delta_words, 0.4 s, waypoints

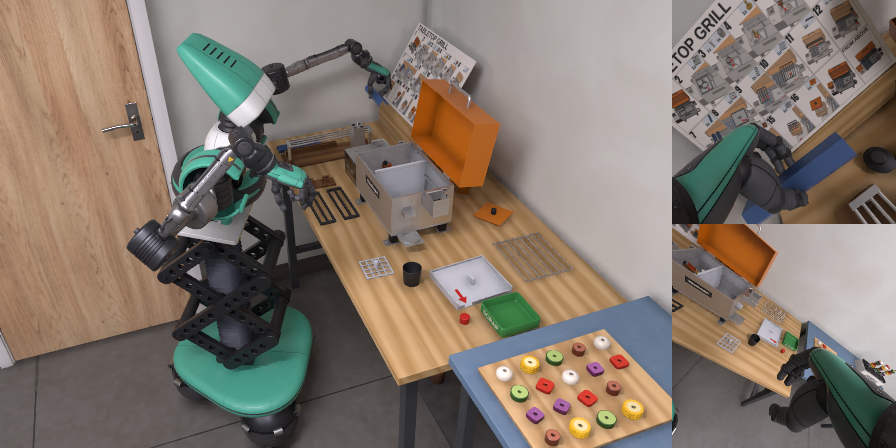R -135 866 1299, 0 100 0, 98 0 22, 34, tips 15 22 125, 24 71 125, 7 71 125, -10 40 66, -21 39 59. L 137 1057 2357, -1 100 1, -98 0 -21, 30, tips 21 -5 125, 24 -50 122, 6 -50 118, -10 -40 66, -22 -38 59. Base. Camera 1265, -2 58 81, 100 4 0

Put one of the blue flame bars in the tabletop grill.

R right 0t500500500m500501500r500500500l500500500 L left 30 up 15 near 161 cw 27 tipleft 3 close 15t498469497i496512494m499511492r500499500l501500500 B500500500
